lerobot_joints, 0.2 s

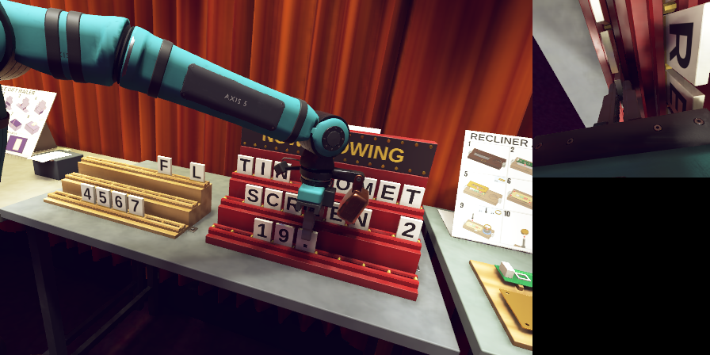R joints 65 9 98 0 73 37, 345 -616 76, 0 0 -100, 98 -21 0, 7. Camera -261 -570 400, 94 9 -32, 12 -99 9
{"j1.pos": 65.2, "j2.pos": 9.1, "j3.pos": 97.9, "j4.pos": -0.1, "j5.pos": 73.0, "j6.pos": 36.7, "grip.pos": 6}

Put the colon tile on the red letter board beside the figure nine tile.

{"j1.pos": 65.4, "j2.pos": 9.1, "j3.pos": 98.0, "j4.pos": 0.3, "j5.pos": 72.7, "j6.pos": 36.4, "grip.pos": 18}
